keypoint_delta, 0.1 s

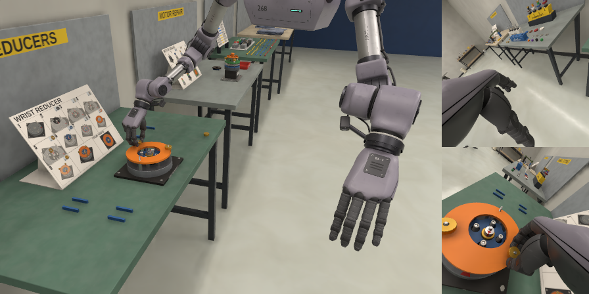R -325 598 1187, 1 100 0, -44 1 -90, 20, tips 15 29 124, 22 64 125, 5 65 126, -12 41 58, -27 38 53. L 251 392 473, 0 100 0, 57 0 82, 96, tips 15 12 123, 26 -105 124, 5 -106 125, -16 -106 122, -40 -102 103. Base. Camera 692, 1 46 89, 100 -3 0

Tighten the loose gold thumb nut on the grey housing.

R501500500498500482497500519t501508498i500494499m500495498r500501498l500500500 L500500500 B500500500
